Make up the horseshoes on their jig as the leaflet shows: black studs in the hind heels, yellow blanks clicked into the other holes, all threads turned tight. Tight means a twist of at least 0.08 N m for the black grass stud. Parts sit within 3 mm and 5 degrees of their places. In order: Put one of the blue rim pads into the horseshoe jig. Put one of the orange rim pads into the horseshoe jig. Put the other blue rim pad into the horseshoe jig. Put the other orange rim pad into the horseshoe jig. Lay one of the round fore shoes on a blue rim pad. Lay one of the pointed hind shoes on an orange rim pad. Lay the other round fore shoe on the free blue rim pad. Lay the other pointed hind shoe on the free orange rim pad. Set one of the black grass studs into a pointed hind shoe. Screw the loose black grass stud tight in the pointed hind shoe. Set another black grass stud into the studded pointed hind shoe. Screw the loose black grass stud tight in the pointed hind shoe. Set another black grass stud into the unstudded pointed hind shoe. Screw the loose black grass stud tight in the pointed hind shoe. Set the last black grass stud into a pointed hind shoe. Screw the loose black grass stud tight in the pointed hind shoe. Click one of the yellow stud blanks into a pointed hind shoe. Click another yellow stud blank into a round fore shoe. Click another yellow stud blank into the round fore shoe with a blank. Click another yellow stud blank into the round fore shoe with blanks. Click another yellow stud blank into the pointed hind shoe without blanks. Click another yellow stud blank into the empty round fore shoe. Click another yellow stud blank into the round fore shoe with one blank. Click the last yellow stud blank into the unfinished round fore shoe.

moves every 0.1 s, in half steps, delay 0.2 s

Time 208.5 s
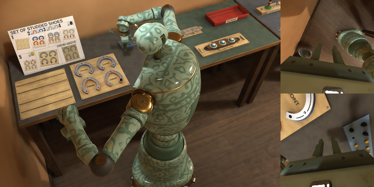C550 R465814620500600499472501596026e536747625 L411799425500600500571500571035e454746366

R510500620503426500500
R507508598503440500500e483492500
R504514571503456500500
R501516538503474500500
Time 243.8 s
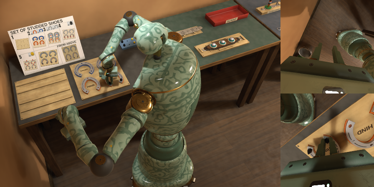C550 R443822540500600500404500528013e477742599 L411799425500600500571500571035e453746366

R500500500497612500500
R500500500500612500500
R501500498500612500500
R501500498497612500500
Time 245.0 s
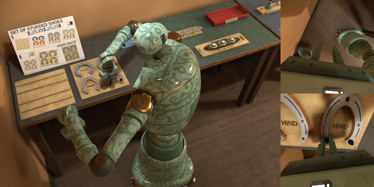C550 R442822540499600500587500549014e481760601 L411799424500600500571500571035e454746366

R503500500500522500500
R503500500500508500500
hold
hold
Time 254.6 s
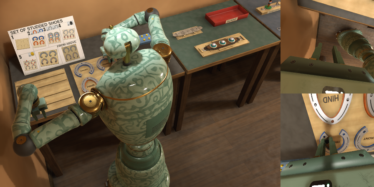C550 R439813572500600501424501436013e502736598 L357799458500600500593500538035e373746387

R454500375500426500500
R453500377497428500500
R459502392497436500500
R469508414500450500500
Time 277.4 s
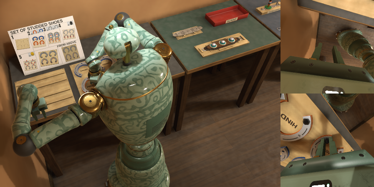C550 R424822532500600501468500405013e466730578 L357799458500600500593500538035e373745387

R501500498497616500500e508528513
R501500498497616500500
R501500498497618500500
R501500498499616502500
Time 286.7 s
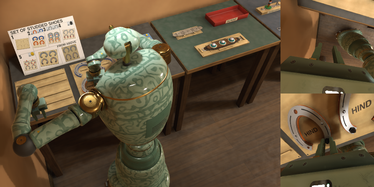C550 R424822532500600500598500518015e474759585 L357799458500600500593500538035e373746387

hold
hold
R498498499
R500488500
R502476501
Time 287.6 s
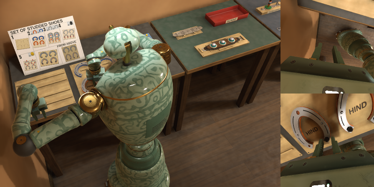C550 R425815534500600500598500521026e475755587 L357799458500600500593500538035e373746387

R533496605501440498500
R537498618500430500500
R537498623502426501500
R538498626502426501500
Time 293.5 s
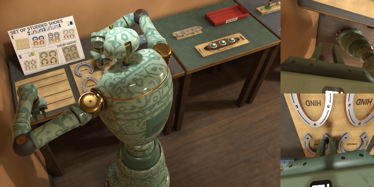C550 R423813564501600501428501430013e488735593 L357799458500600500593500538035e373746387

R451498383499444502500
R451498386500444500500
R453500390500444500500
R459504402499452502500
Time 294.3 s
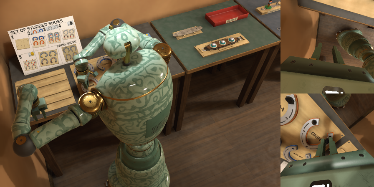C550 R407815526500600501487501401013e458736571 L357799458500600500593500538035e373746387

R500510500
R502504501
R502502501
R502502501
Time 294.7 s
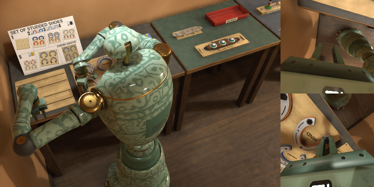C550 R407818525500600500489500401013e457738570 L357799458500600500593500538035e373746387

R500502500
hold
hold
hold
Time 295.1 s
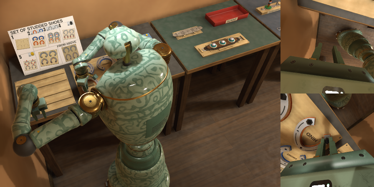C550 R407819525500600500489501401013e457738570 L357799458500600500593500538035e373746387

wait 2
R500502503
hold
R499504502
R499504502
R500506500
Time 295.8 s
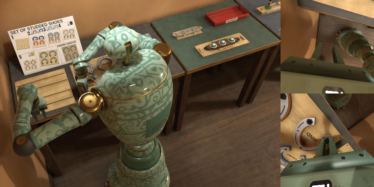C550 R406819525500600501489501401013e457739570 L357799458500600500593500538035e373746387

R501508498
R501508498
R501506498500508500500
R500504500499548502500
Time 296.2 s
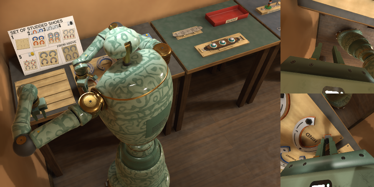C550 R407821525501600500489500401014e457740570 L357799458500600500593500538035e373746387

R500500500499592502500
R500500500500612500500
R500500500500616500500
R500500500499616502500
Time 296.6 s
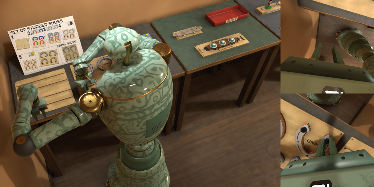C550 R406821525501600500437501422013e457742570 L357799458500600500593500538035e373746387

R500500500499616502500e507528510
R500500500497616500500
R500500500497616500500
R500500500500616500500
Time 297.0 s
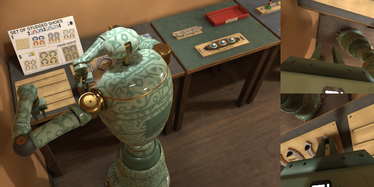C550 R406821525500600499400500509013e458747572 L357799458500600500593500538035e373746387

R502500501500616500500
R502500501499616502500
R502500501500616500500e508532503
R502500501498616499500
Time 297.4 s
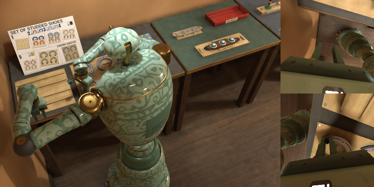C550 R406821525500600500434500575013e459752573 L357799458500600500593500538035e373746387

R502500501497618500500
R502500501500616500500
R502500501500616500500
R502500501500616500500
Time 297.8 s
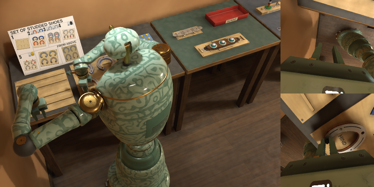C550 R406821525500600500514500599013e461759573 L357799458500600500593500538035e373746387

R502500501498616499500e506538495
R502500501498616499500
R502500501500616500500e504522495
R502500501500616500500e501506498
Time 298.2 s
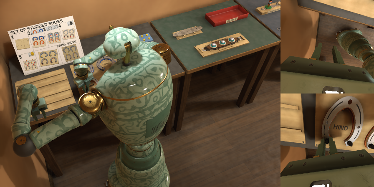C550 R406821525500600500585500552013e462766572 L357799458500600500593500538035e373746387

R502500501497616500500e501502498
R502500501499616502500e502500501
R502500501500608500500e499498502
R502500501500566500500
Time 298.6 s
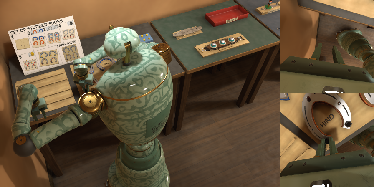C550 R406822525499600500595501468013e462767572 L357799458500600500593500538035e373745387

R502500501500524500500
hold
hold
R502500501500498500510
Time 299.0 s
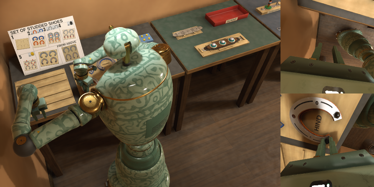C550 R406822525499600500581501441013e462767572 L357799458500600500593500538035e373746387

hold
hold
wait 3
R501498498500490500500
R501498498500450500500
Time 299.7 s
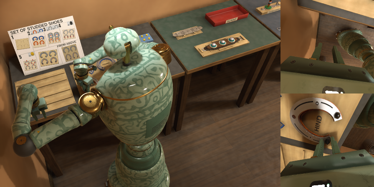C550 R406822525500600500581501442023e462767572 L357799458500600500593500538035e373746387

R501498498500408500500
R500498500500388500500
R500498500500384500500
R501498498500384500500
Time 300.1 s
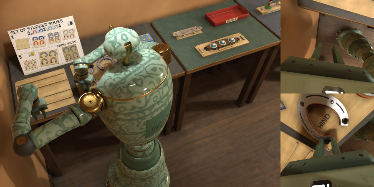C550 R406821525500600500600500506023e461762573 L357799458500600500593500538035e373746387

R501498498502384501500
R501498498502384501500
R500500500500382500500
R500500500500382500500
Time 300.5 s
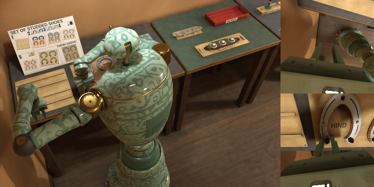C550 R407821525499600500568500573023e460755573 L357799458500600500593500538035e373746387

R500498500500384500500
R501498498500384500500
R501498498500384500500
R501498498500384500500
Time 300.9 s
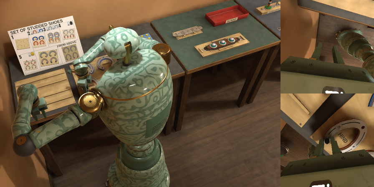C550 R406822525500600500487500599023e459749572 L357799458500600500593500538035e373746387

R500498500500384500500
R500498500500384500500
R501498498500384500500
R501500498500384500500
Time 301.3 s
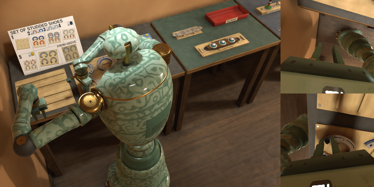C550 R406821525501600500411501545023e457743571 L357799458500600500593500538035e373746387

R500500500500384500500
R502498501500384500500e500490497
R500498500500384500500
R501500498500382500500
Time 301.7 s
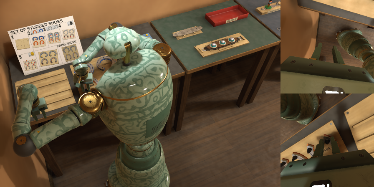C550 R406821525501600500404501471023e457740570 L357799458500600500593500538035e373746387

R501500498500382500500
R500498500502384501500
R500498500502392501500
R503498500500432500500
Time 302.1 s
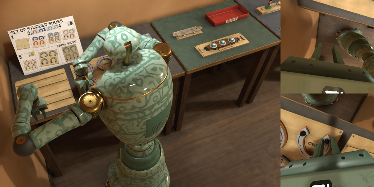C550 R406821525500600500471500404023e456737568 L357799458500600500593500538035e373745387

hold
R500500500500496500500
hold
hold
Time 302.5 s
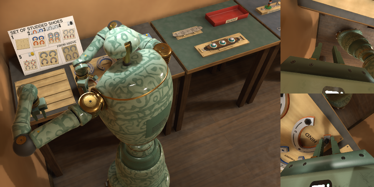C550 R406821525500600500491500400023e456736568 L357799458500600500593500538035e373745387

R500498500500502500485
hold
hold
hold
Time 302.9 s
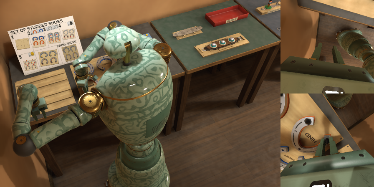C550 R406821525500600500490500400014e456736568 L357799458500600500593500538035e373746387

R502498501500508500500
R502498501500548500494
R501498498500592500500
R501498498500612500500
R501498498500616500500
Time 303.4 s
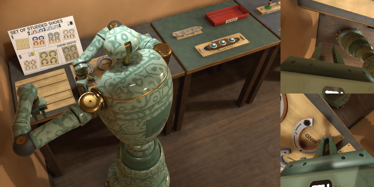C550 R406821525500600500466500406013e456737568 L357799458500600500593500538035e373746387

R502500501497616500500
R501498498497616500500e508524513
R501498498500616500500
R501500498500618500500
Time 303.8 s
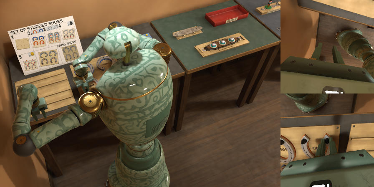C550 R406821525500600500407500464013e457740570 L357799458500600500593500538035e373746387

R500500500500616500500
R501498498498616499500
R501498498497616500500
R501500498500616500500
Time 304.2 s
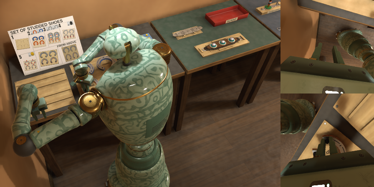C550 R406821525500600500419501558013e458744571 L357799458500600500593500538035e373746387

R501500498500616500500
R500498500499616502500
R500500500497618500500
R502500501498618499500e506534505
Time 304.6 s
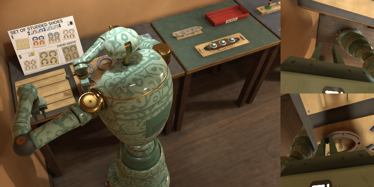C550 R406821525500600500481500598013e458748572 L357799458500600500593500538035e373746387

R503500500500616500500
R501500498500616500500
R500500500498616499500
R500500500500616500500
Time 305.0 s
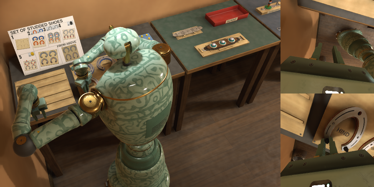C550 R406822525500600500571500570013e460755573 L357799458500600500593500538035e373746387

R502500501500616500500
R502500501497616500500
R500500500500616500500
R500500500500608500500
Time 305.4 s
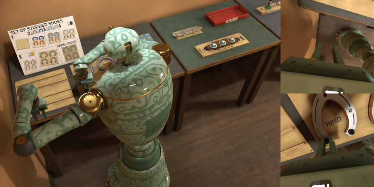C550 R406822525500600500600500502013e461761573 L357799458500600500593500538035e373746387

R501500498500568500500
R503500500500526500500
hold
hold
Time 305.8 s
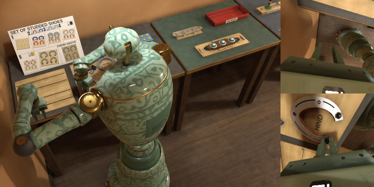C550 R406822525500600501581500442013e461765572 L357799458500600500593500538035e373746387

R500500500500498500510
hold
R500498500500492500500
R501498498500452500500
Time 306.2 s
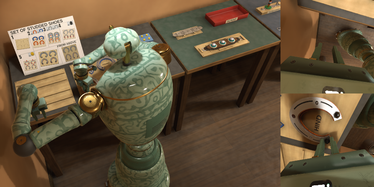C550 R406822525500600500581500442023e461765572 L357799458500600500593500538035e373746387

R501498498500408500500e499480504
R500498500500388500500
R500500500500384500500
R501500498500384500500
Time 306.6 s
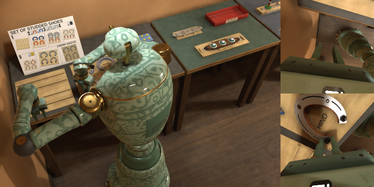C550 R406822525500600500599500484023e461761572 L357799458500600500593500538035e373746387

R503498500500384500500
R502498501500384503500
R500498500499384502500
R501498498500384500500
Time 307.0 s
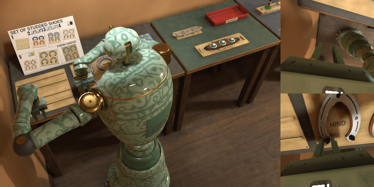C550 R406822525500600500576500566023e460754573 L357799458500600500593500538035e373746387

R501498498502384501500
R500500500502384501500
R500500500500384500500
R500498500500384500500
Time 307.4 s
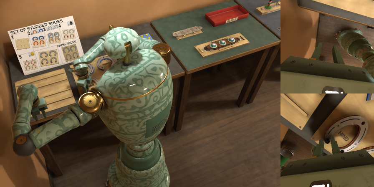C550 R406822525500600500488500599023e459748572 L357799458500600500593500538035e373746387

R500498500500384500500e495484494
R501498498500384500500
R503498500502384501500
R502500501502384501500
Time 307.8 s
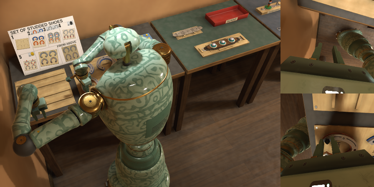C550 R406822525501600499423501563023e458744571 L357799458500600500593500538035e373745387

R500500500500382500500
R500498500500384500500
R500498500500384500500
R501500498500384500500
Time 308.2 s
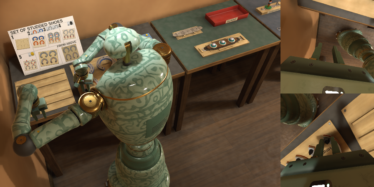C550 R406822525500600500402500481023e457739570 L357799458500600500593500538035e373745387

R501500498502384501500
R500498500502382501500
R502498501501392498500
R500498500500432500500
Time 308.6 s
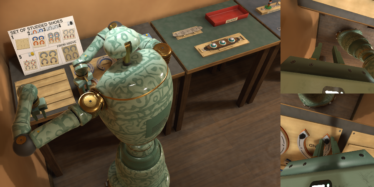C550 R406822525500600500461500408023e456736568 L357799458500600500593500538035e373745387

R500500500500476500500
R503500500500496500500
hold
hold
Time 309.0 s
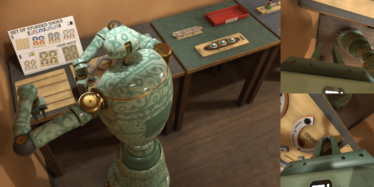C550 R406822525500600500491500400023e456735568 L357799458500600500593500538035e373745387

R500498500500500500485
hold
hold
hold
